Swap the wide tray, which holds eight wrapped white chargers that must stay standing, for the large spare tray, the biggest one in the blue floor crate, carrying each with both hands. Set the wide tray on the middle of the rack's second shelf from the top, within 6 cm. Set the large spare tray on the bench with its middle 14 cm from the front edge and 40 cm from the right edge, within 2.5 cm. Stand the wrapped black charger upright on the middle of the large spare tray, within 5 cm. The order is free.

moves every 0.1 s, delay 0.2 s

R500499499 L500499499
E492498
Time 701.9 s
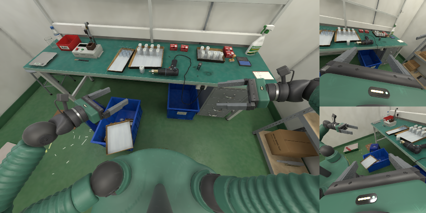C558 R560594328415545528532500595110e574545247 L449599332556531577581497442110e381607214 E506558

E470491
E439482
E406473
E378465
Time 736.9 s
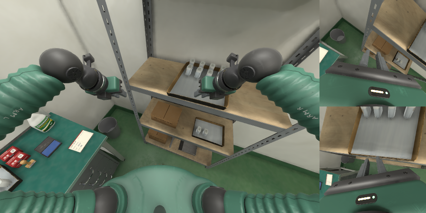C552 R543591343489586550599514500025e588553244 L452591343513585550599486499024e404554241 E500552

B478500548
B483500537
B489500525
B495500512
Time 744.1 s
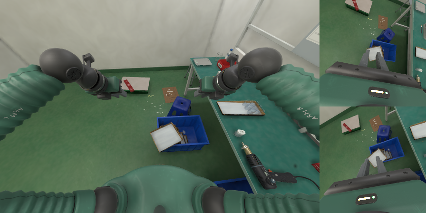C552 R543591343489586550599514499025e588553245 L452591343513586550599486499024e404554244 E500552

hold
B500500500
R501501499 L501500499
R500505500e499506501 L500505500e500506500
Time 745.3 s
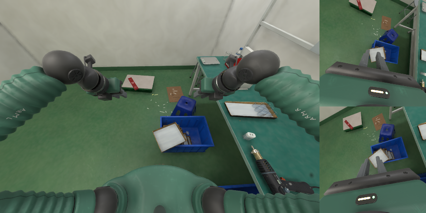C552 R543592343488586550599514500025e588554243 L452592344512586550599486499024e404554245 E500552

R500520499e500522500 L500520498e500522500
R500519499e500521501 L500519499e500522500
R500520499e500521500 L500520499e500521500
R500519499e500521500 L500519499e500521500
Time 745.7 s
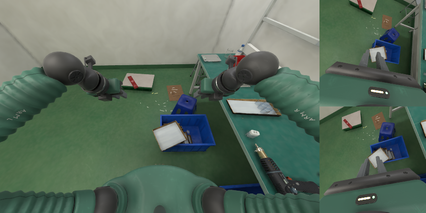C552 R543593343488586550599514500025e588554243 L452593343512586550599486499024e404555245 E500552

R500519498e500521500 L500519499e500521500
R500520498e500521500 L500519499e500521500
R500519499e500521500 L500519499e500521500
R500520499e500521501 L500520499e500521500
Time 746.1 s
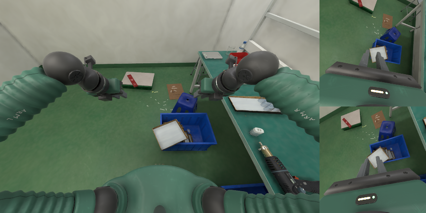C552 R543592343488586550599514500025e588555243 L452593344512586550599486499024e404556245 E500552

R500519499e500521500 L500519499e500521500
R500519499e500521500 L500519498e500521500
R500518499e499521500 L500519498e500521500
R500520499e500521500 L500520499e500521500
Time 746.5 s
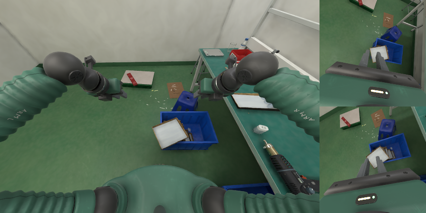C552 R543593343488586550599514500025e588554243 L452593344512586550599486499024e404555245 E500552

R500519499e500521500 L500519499e500521500
R500517499e499521500 L500516499e501520500
R500512498e498519501 L500511499e502519500
R500506498e498511501 L500506499e502511500
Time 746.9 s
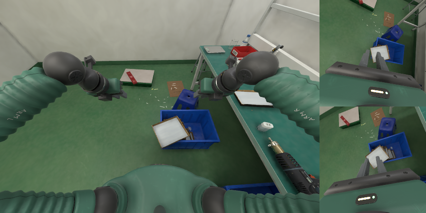C552 R543592344488586550599514500025e588554243 L452593344512586550599486499024e404555245 E500552

hold
hold
hold
hold
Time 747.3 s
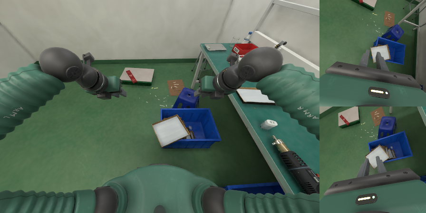C552 R543590343488586550599514500025e588553243 L452590344512586550599486499024e405554245 E500552

R501505501 L500505501500499500500
R502512503500499500500 L499512504499497500500
R503523506500498500500 L499523508499496499500
R505533509500497500500 L500533513498495499500
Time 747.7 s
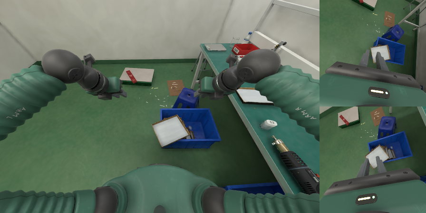C552 R543592344488586550599514500025e588553244 L452592344512586550599486500024e405554246 E500552

R506542511500496499500e508506505 L502542515498494499500e511494510
R507548513501496499500e507505507 L505548516498494500500e517491512
R508551514501496499500e507506510 L507551515498494500500e519491516
R508551513500495500500e507506513 L510552514498495500500e522491520
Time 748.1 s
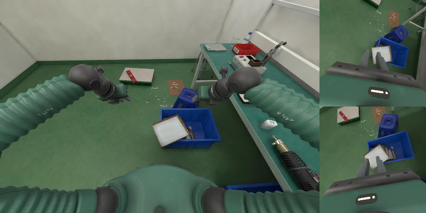C552 R546608348487586549599513504025e591555246 L453608350509587548598485509024e407553249 E500552

R508551513500495500500 L512552512498497500500e524492523
R508551514501496500500 L514552511499498501500e525494526
R507551514501496499500 L515552509499498501500
R508551514501496499500 L516552508
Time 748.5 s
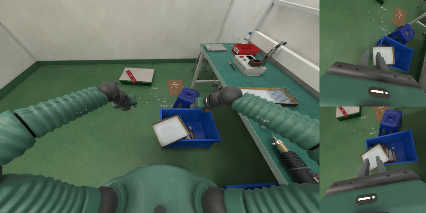C552 R549630354484586548599513511025e594558251 L457630356506589545598486515024e416549257 E500552

R508551514501495499500 L517551507500499501500
R507551514501495499500 L518551505500499501500
R507550514500496499500 L519552503500499501500
R508550514500496499500 L519552503
